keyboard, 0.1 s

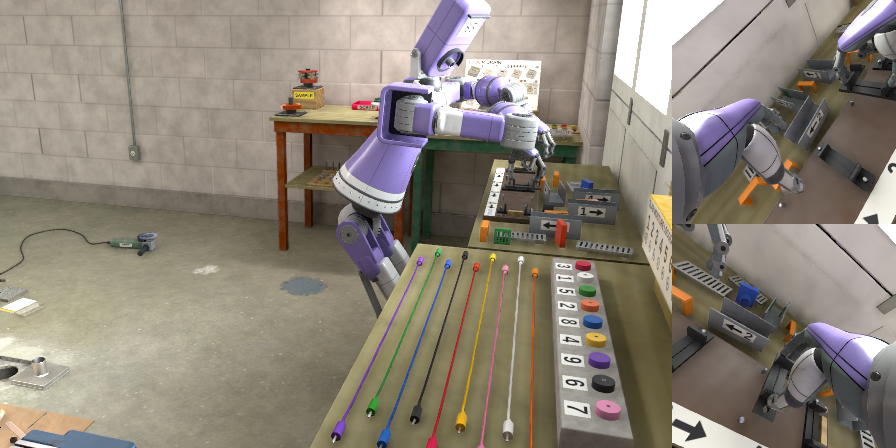R 612 507 2064, 0 100 0, 96 0 -28, 64, tips 14 8 124, 24 87 125, 6 87 125, -10 44 55. L 693 466 2247, -1 100 1, -75 -1 67, 83, tips 15 2 124, 24 -96 125, 7 -96 125, -10 -40 66. Base. Camera 1499, 0 31 95, 100 0 0

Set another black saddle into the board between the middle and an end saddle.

R> a2 f8 w5 x14 L> a2 f1 s12 e1
